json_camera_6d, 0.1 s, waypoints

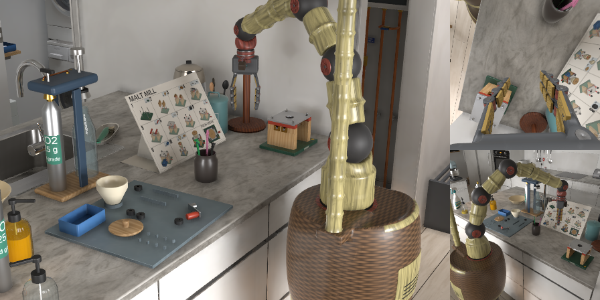R 75 -170 2546, 0 93 37, -99 -5 13, 68. Base. Camera 990, 0 -93 -36
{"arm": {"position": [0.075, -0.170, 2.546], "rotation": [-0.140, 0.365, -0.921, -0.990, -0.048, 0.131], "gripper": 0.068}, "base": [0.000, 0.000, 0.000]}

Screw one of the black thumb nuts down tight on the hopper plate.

{"arm": {"position": [0.001, -0.151, 2.484], "rotation": [0.128, 0.353, -0.927, -0.992, 0.041, -0.121], "gripper": 0.040}, "base": [0.000, 0.000, 0.001]}
